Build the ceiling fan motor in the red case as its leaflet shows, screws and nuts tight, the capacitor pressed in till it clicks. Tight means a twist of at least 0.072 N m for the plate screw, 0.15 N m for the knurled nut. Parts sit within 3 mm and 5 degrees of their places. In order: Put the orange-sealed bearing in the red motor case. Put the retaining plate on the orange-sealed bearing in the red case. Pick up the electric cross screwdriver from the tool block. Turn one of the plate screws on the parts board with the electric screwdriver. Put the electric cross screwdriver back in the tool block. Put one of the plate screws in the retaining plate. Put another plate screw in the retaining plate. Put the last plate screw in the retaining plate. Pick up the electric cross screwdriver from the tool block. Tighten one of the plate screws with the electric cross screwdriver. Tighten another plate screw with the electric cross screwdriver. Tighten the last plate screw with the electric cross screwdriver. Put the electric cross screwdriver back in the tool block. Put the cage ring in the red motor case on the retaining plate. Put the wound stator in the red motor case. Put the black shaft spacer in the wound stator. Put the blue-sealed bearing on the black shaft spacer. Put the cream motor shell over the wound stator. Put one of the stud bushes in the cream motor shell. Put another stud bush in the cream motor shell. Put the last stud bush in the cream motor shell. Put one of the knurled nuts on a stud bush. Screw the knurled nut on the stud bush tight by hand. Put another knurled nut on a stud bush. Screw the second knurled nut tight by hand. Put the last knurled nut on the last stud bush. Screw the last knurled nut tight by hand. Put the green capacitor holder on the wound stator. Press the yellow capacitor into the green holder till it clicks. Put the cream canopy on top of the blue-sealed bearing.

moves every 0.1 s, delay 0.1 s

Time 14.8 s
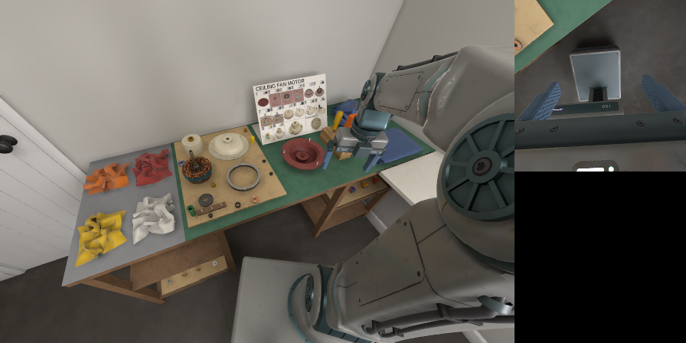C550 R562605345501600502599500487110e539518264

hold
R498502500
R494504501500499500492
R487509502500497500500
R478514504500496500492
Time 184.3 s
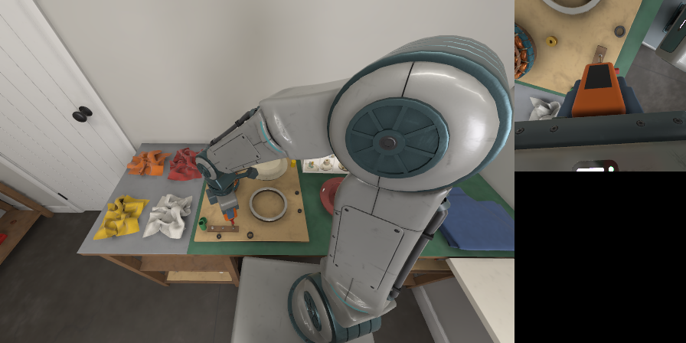C550 R475635326502600500539499408042e527521284

hold
hold
hold
hold
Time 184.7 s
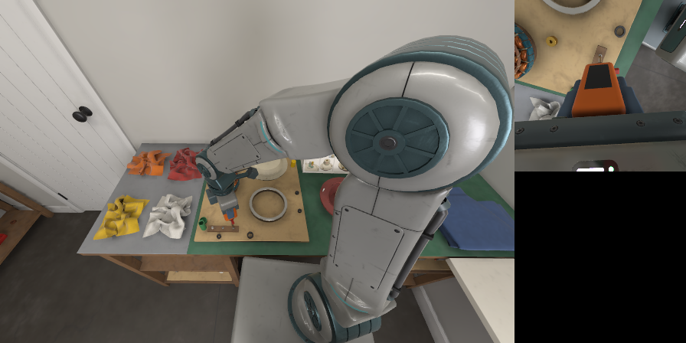C550 R475635326502600500539499408042e527521283

hold
R500501501
hold
R500500501
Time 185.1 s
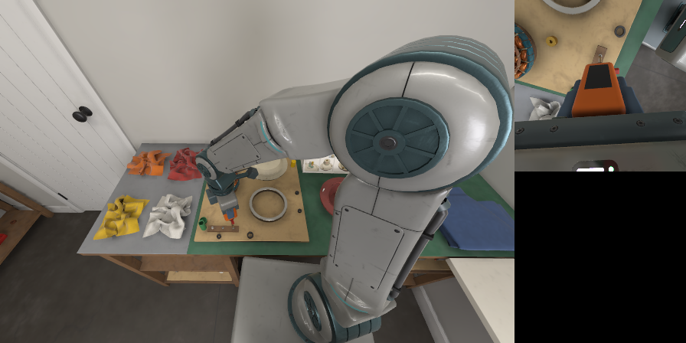C550 R475635326502600500539499408042e527521284

hold
R500499500
hold
R499498500
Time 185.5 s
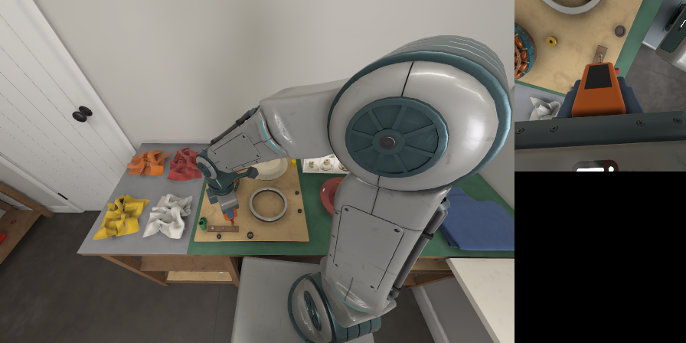C550 R475635326502600500539499408042e527521283

hold
R500497500
hold
hold
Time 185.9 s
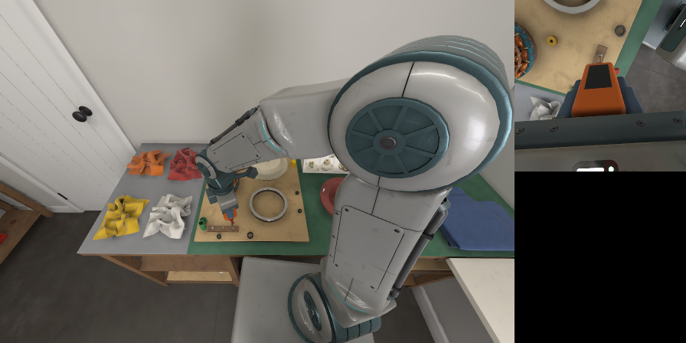C550 R475635326502600500539499408042e527521283

R501498500
hold
R500497499
R500497499
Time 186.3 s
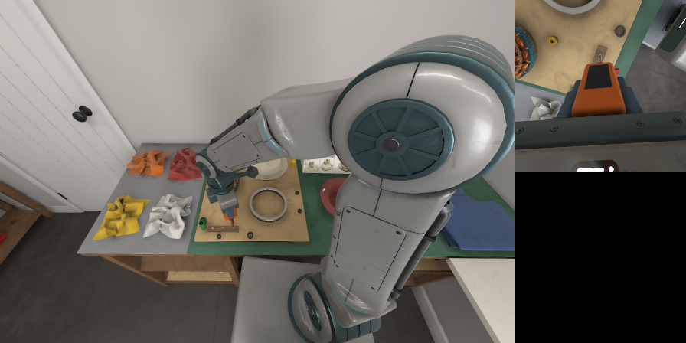C550 R475635326502600500539499408042e527521283

hold
R501497500
hold
R500496500
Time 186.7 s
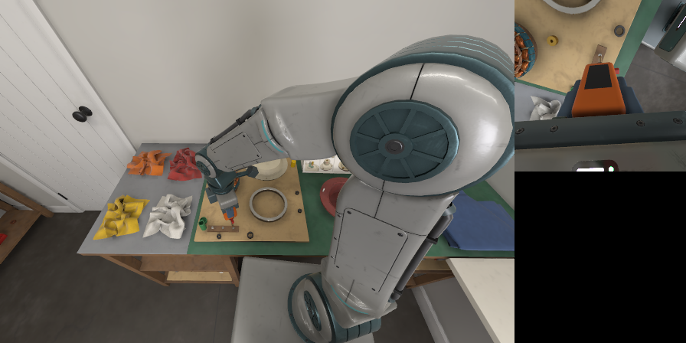C550 R475634326502600500539499408042e527520282

hold
hold
R500499500
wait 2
R500494500
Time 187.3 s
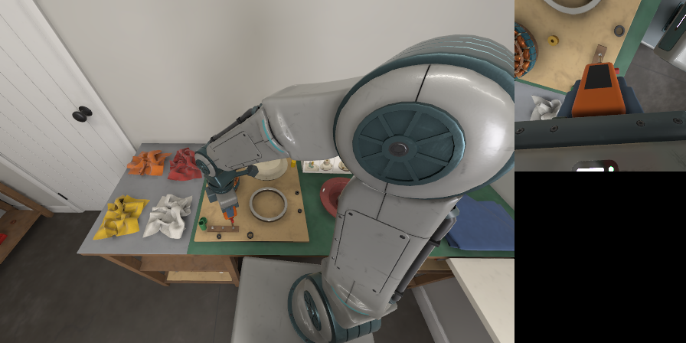C550 R475633326502600500539499408042e527520282

R500487499
R501477499
R504469500
R514465503
